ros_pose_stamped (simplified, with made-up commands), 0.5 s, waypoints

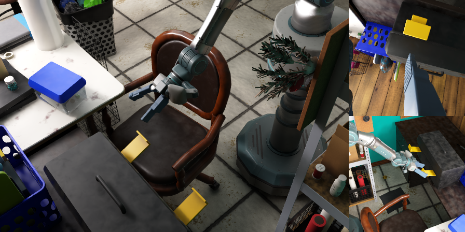R 644 532 1005, 63 54 -55, -65 76 0, 90. Camera 427 1346 1968, 9 -65 -76, -99 -9 -5
pose: {position: {x: 0.6444, y: 0.5321, z: 1.0050}, orientation: {x: -0.308, y: 0.826, z: 0.165, w: 0.442}}
gripper: {position: 0.0900}

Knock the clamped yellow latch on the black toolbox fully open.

pose: {position: {x: 0.6228, y: 0.5112, z: 1.0478}, orientation: {x: -0.311, y: 0.828, z: 0.167, w: 0.437}}
